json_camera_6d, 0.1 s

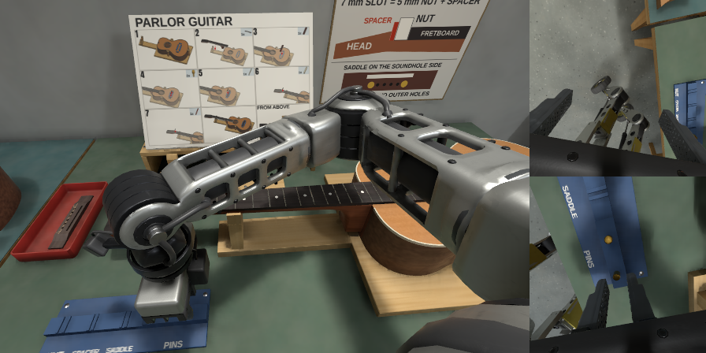R -118 189 388, 0 75 66, -8 -66 75, 24. L -399 220 125, 1 75 66, 34 -62 71, 110. Base. Head -30 41. Camera 1281, 0 -75 -66
{"right": {"position": [-0.118, 0.189, 0.388], "rotation": [-0.997, 0.053, -0.060, -0.080, -0.655, 0.751], "gripper": 0.024}, "left": {"position": [-0.399, 0.220, 0.125], "rotation": [-0.942, -0.217, 0.257, 0.336, -0.622, 0.707], "gripper": 0.110}, "base": [0.000, 0.000, 0.000], "head": [-0.524, 0.716]}

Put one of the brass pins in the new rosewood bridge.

{"right": {"position": [-0.118, 0.197, 0.396], "rotation": [-0.997, 0.052, -0.058, -0.078, -0.654, 0.752], "gripper": 0.024}, "left": {"position": [-0.399, 0.220, 0.125], "rotation": [-0.942, -0.217, 0.257, 0.336, -0.622, 0.707], "gripper": 0.110}, "base": [0.000, 0.000, 0.000], "head": [-0.524, 0.716]}
